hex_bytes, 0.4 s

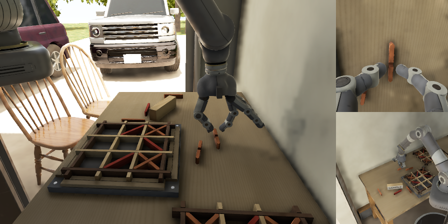R 148 338 581, 9 100 0, 99 -9 -6, 16, tips 0 -22 175, 30 124 157, 0 17 178, -30 124 157. Base. Camera 396, -1 44 90, 100 3 0

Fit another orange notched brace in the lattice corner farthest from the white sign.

7DA7E4950800800800E7980081F8028008008008007E97F7800800800800800800
